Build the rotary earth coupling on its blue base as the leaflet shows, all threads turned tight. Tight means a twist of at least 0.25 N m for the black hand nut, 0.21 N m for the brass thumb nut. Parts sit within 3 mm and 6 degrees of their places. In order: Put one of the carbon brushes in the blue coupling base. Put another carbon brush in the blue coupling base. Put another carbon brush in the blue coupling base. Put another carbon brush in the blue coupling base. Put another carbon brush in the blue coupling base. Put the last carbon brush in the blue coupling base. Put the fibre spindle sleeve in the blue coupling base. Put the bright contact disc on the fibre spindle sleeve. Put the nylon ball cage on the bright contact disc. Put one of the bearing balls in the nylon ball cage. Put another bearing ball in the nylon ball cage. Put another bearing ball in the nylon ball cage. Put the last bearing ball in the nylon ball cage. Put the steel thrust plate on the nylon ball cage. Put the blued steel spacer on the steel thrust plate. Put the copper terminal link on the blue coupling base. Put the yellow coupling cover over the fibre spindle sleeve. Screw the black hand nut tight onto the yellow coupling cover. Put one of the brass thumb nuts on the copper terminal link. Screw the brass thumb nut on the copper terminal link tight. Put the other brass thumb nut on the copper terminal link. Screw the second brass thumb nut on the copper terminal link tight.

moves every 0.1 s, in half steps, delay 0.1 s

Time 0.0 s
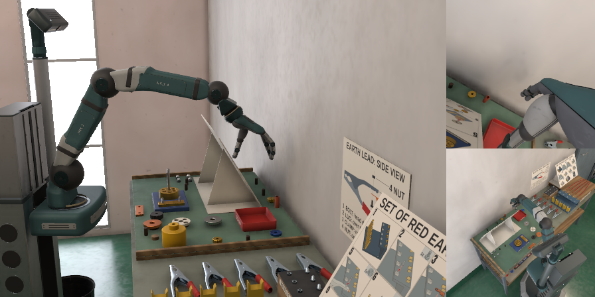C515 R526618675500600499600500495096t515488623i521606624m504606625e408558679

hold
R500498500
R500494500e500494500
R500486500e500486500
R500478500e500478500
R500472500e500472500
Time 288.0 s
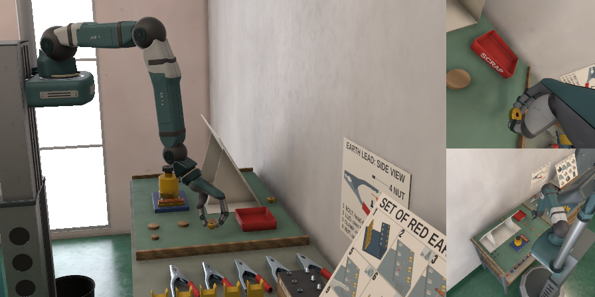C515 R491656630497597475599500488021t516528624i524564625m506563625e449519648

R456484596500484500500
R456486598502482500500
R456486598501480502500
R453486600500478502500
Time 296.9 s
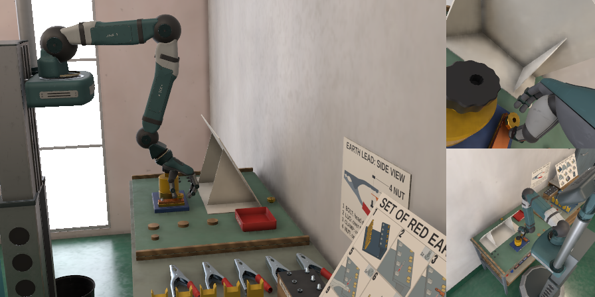C515 R466656693500600500600500506037t508516624i523567625m506568625e457518688

R457500523t508512500
R447502491500502500500t503506499i500501500
R469500466500510498500t499500500
R491500451500516500500t498498500
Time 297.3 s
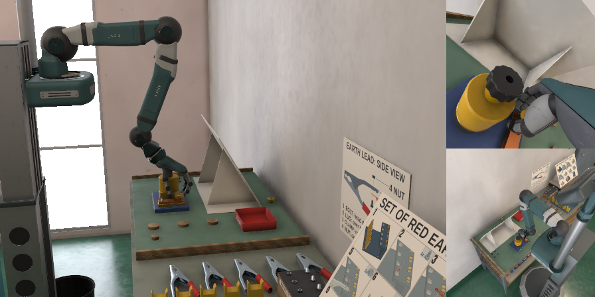C515 R459656696500600500600500509030t517527624i524569625m507575627e457519693

R496502441500520502500m499490498
R512502451500516502500m499488497
R542502473i497490499
R552500505500498500500i498491499m500500499
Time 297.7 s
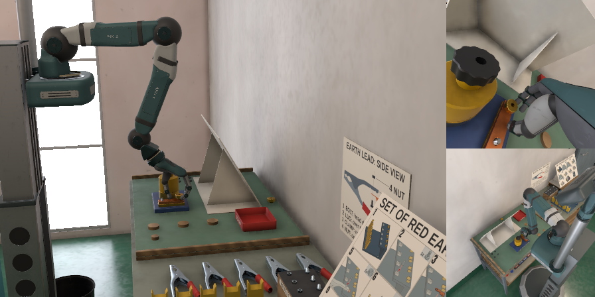C515 R461656687500600500600500498030t515525625i524572626m506567625e457519684

R531500532500490500500i500498500m500502501
R507500549500486500500
R499500555500484500500
R485500546500486498500t511508500i500501500
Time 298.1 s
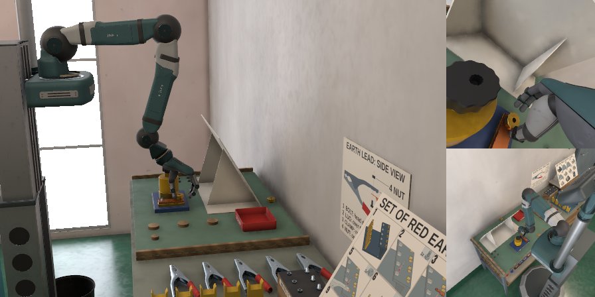C515 R466657693499600500600501505038t507516625i524568625m506569625e457518688

R457500523500492498500t509512499
R447500491500502500500t503506499
R467498465500510500500t499501500
R490500450500516500500t498499500
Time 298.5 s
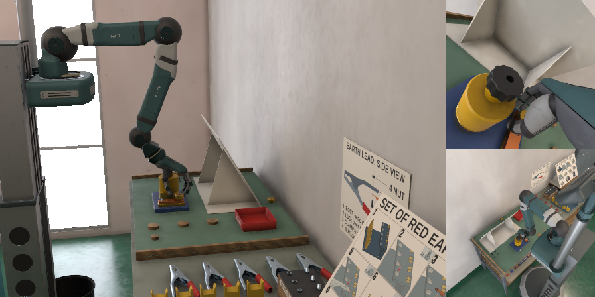C515 R459656696501600500600499509031t517526624i524569625m507575627e457519693

R496502441500520502500m499490497
R512502451500516502500t499499500m499487496
R542502473i497490499
R552500505500498500500i498490498m500500501
